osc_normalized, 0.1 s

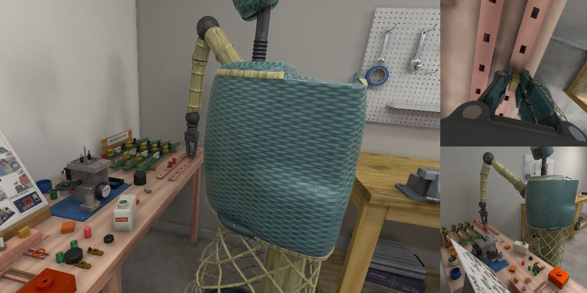R 531 -453 42, 0 -1 -100, -98 -21 0, 19. Base. Camera -151 749 529, 36 -88 -29, -91 -40 7

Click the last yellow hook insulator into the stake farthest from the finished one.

[0.000, 0.000, 0.000, 0.000, 0.000, 0.000, 1.00, 0.000, 0.000, 0.000]
